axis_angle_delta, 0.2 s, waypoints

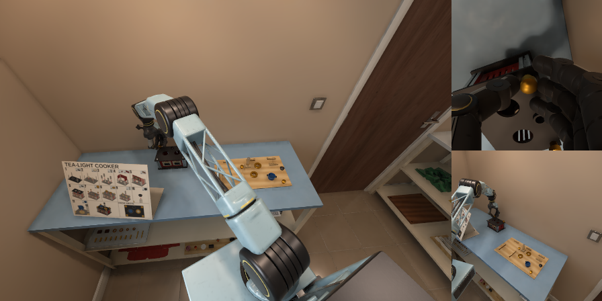R 941 175 997, 4 -5 -100, 71 -70 6, 20, tips 0 -20 176, 30 15 177, 0 23 179, -30 16 178. Base. Camera 13 166 1756, 63 -33 -70, -46 -89 0

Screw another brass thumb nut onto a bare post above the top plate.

position: -0.1 0.0 0.0; rotation: -0.04 0.04 1.00 0.3; gripper: 0.6; thumb: 0.0 0.1 0.0; index: 0.0 0.0 0.0; middle: 0.0 -0.1 0.0; ring: 0.0 0.0 0.0
base: 0.0 0.0 0.0
